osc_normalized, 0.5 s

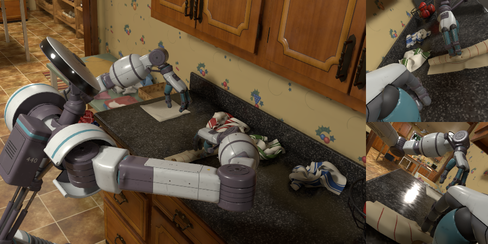R 684 -85 954, 5 39 -92, 11 91 39, 21, tips 21 37 153, 30 79 155, 6 79 154. L 750 192 1037, 0 0 -100, -42 91 0, 45, tips 21 -26 153, 30 -91 155, 6 -91 154. Base. Camera -399 -1274 1957, 56 68 -47, 79 -61 6

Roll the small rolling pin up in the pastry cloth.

[0.005, 0.066, 0.011, -0.363, 0.044, -0.001, 0.65, 0.000, 0.000, 0.000, 0.000, 0.000, 0.000, 0.000, 0.000, 0.000, 0.000, 0.000, 0.000, 0.000, 0.000, 0.000, 0.24, 0.000, 0.000, 0.000, 0.000, 0.000, 0.000, 0.000, 0.000, 0.000, 0.000, 0.000, 0.000]
